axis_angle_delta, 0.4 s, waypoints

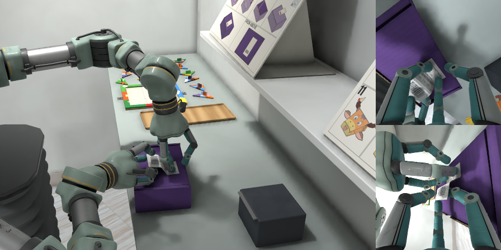R 477 40 858, 68 70 -23, -34 2 -94, 21, tips 0 -17 146, 19 11 147, -15 9 147. L 546 37 842, 14 -2 -99, 99 -8 14, 29, tips 0 23 146, 19 -11 146, -20 -11 147. Base. Camera 382 -833 1386, 20 87 -44, 98 -22 1

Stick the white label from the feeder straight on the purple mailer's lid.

right position: -3.4 0.3 0.4; rotation: 0.70 0.71 -0.05 0.1; gripper: 1.9; thumb: 0.0 0.0 0.0; index: -0.3 -0.2 0.0; middle: 0.0 0.0 0.0
left position: 0.0 0.0 -0.5; rotation: 0.92 -0.34 0.21 0.1; gripper: 3.4; thumb: 0.0 0.0 0.1; index: 0.2 -0.2 0.2; middle: -0.3 -0.2 0.1
base: 0.0 0.0 0.0
